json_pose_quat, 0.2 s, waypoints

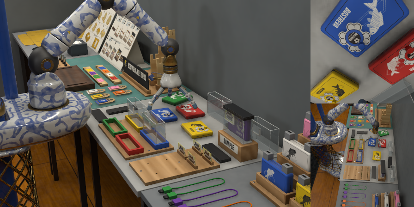R 554 -63 60, 0 0 -100, 99 16 0, 142, tips 0 -107 129, 93 54 131, -93 54 130. Base. Camera -216 -1772 780, 35 87 -35, 92 -39 -4
{"arm": {"position": [0.554, -0.063, 0.060], "rotation": [0.001, -0.648, -0.762, 0.001], "gripper": 0.142, "thumb": [0.000, -0.107, 0.129], "index": [0.093, 0.054, 0.131], "middle": [-0.093, 0.054, 0.130]}, "base": [0.000, 0.000, 0.000]}

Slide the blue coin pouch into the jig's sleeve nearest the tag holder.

{"arm": {"thumb": [0.000, -0.108, 0.128], "index": [0.094, 0.054, 0.129]}}
